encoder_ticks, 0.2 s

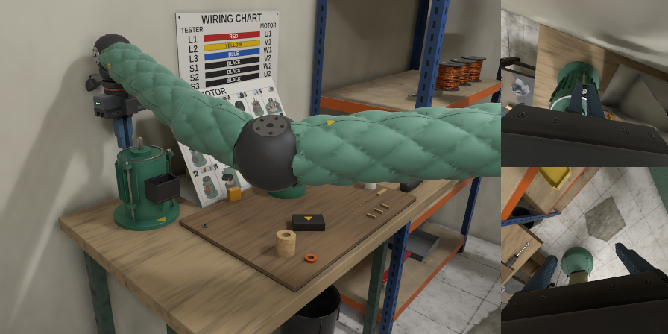R joints 86 53 -61 112 -82 115 -119, 686 -276 1133, 0 0 -100, 0 -100 0, 110. L joints 65 73 -44 55 72 -103 12, 689 979 973, 0 -1 -100, 58 -82 1, 9. Torso joints 583. Base. Camera -301 958 1296, 89 -27 -38, -29 -96 0
3030,2648,1359,3324,1116,3357,689,110,2792,2882,1545,2677,2865,871,2187,9,583,0,0,2048

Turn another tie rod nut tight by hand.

3030,2648,1359,3324,1116,3357,689,110,2795,2885,1537,2686,2867,874,1858,6,583,0,0,2048
